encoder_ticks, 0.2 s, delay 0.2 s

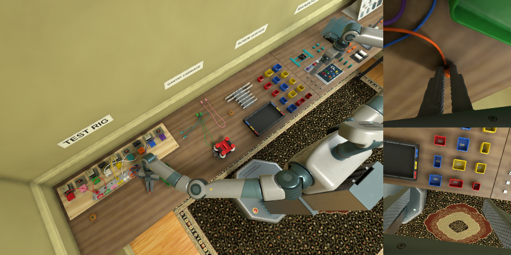R joints -5 124 16 113 124 -85 27, 438 -459 403, 0 0 -100, 0 -100 0, 128. L joints 56 54 -52 40 40 -97 -63, 512 809 20, -40 40 -83, -70 -71 0, 11. Torso joints 694. Base. Camera 243 668 1353, 32 -24 -92, -59 -81 0
1989,3457,2225,3331,3464,1082,2359,128,2686,2660,1460,2504,2500,945,1333,11,694,0,0,2048

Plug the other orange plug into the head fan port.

1989,3457,2225,3331,3464,1082,2359,128,2689,2669,1462,2522,2501,930,1334,0,694,0,0,2048
